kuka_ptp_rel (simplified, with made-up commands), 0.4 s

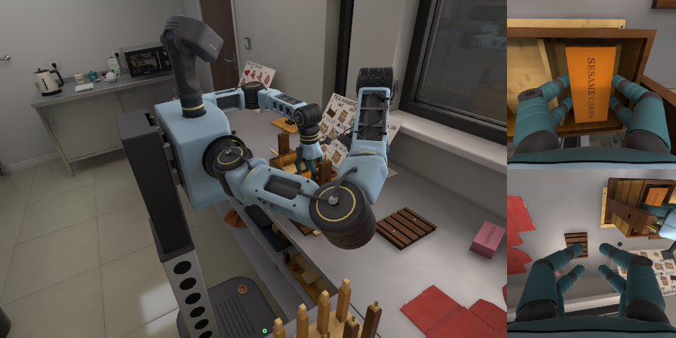R joints 104 78 -74 117 106 -101 -48, 411 -301 341, 19 15 -97, -3 99 15, 21, tips 19 -18 131, 19 18 131, -19 18 131, -19 -18 131. L joints 89 4 -89 92 -91 85 -2, 389 -98 174, 0 -10 -99, 0 -99 10, 50, tips 19 32 130, 19 -34 131, -19 -34 131, -19 32 131. Torso joints 723. Base. Camera -112 -763 753, 33 77 -54, 89 -45 -9

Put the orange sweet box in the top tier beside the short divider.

R: PTP_REL {A1 -0.01, A2 -0.07, A3 -0.02, A4 -0.07, A5 -0.03, A6 0.00, A7 -0.01}
L: PTP_REL {A1 -0.12, A2 -0.03, A3 -0.11, A4 -0.15, A5 -0.10, A6 -0.12, A7 -0.12}
L: GRIP(45.7)
L: SET_thumb({thumb_x 0.0, thumb_y 12.8, thumb_z 2.3})
L: SET_index({index_x 0.0, index_y -22.1, index_z 4.7})
L: SET_middle({middle_x 0.0, middle_y -21.9, middle_z 4.7})
L: SET_ring({ring_x 0.0, ring_y 21.2, ring_z 4.7})
